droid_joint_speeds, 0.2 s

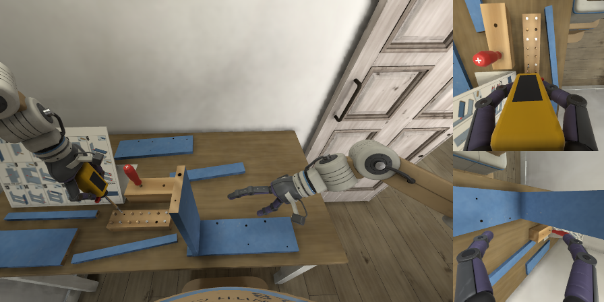R joints 43 43 -56 112 -58 0 50, 321 -71 186, -1 78 -63, 2 63 78, 122, tips 0 -70 146, 0 69 146. L joints 112 50 -120 108 -73 10 146, 369 349 225, 0 -3 -100, -100 0 0, 35, tips 0 26 145, 0 -25 146. Torso joints 604. Base. Camera 95 -2 671, 66 -2 -75, -4 -100 0

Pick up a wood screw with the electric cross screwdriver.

[-0.49, -0.21, 0.05, -0.36, 0.23, -0.09, 1.08, 0.03, 0.000, 0.000, 0.000, 0.000, 0.000, 0.000, 0.00, 0.00, 0.00, 0.00, 0.00, 0.00, 0.00, 0.84, 0.000, 0.000, 0.000, 0.000, 0.000, 0.000, 0.000, 0.000, 0.000, 0.00]
